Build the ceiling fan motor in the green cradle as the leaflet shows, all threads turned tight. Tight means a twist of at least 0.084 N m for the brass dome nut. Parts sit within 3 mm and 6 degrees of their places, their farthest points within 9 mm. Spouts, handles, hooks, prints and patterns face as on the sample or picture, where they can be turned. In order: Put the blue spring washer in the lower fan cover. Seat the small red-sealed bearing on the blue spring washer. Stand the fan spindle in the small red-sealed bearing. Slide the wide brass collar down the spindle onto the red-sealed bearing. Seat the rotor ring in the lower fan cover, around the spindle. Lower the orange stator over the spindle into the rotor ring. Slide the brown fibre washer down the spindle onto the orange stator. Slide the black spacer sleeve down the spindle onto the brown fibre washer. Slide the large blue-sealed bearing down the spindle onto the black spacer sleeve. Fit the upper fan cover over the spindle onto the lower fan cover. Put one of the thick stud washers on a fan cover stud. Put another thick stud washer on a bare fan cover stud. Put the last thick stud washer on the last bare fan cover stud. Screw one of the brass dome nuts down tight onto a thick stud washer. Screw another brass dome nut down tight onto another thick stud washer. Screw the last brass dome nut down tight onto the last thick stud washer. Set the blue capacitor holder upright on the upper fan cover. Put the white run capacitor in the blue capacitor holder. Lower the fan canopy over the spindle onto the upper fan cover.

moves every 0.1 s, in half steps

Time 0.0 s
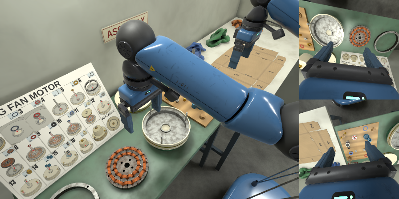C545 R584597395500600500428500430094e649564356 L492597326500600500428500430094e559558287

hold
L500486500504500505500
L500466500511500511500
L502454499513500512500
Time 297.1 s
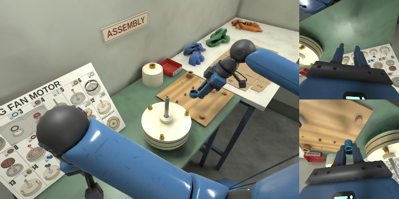C545 R547625382459590513472501404023e633581325 L462613297496599514404500473034e535581261

R449422461498522501500
R447424460501522502500
R446426458500522500500
R448426458498520501500
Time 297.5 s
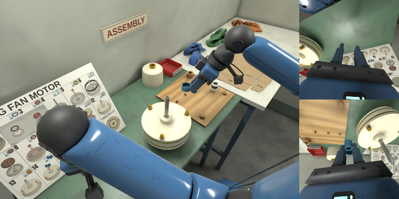C545 R535608373462590520456501410023e628582331 L462613297496599514404500473034e535581261

R450426457498520501500
R447430456498520501500
R442436454500520500500
R433448448499522498500
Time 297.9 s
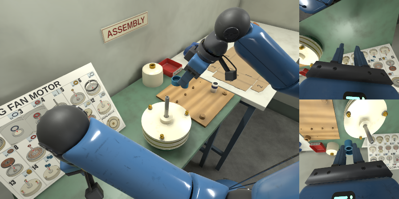C545 R523594363465590525442501419023e613582335 L462613297496599514404500473034e535581261

R430462445497524499500
R436478449497520499500
R448494458498516501500
R469510475500510500500
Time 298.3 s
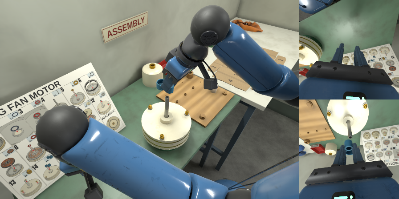C545 R510590353470591529431500428023e597578334 L462613297496599514404500473034e535581261

R488520492500504500500
R497514499
hold
hold
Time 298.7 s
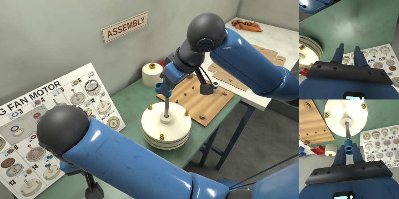C545 R509593352471591529430500429023e596578334 L462613297496599514404500473034e535581261

hold
hold
R500510500
R502518499
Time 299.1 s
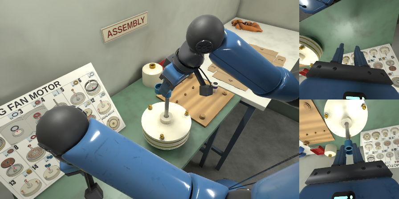C545 R509594352471591529430500429023e597578334 L462613297496599514404500473034e535581261

R502518499
R500514500
R500508500
hold
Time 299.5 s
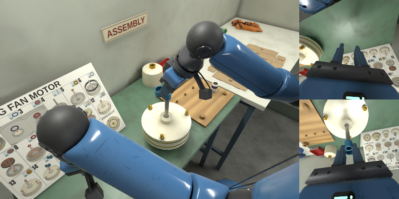C545 R509596352470591529430500429023e598579334 L462613297496599514404500473034e535581261

hold
R500494500
R500486500
R500478500
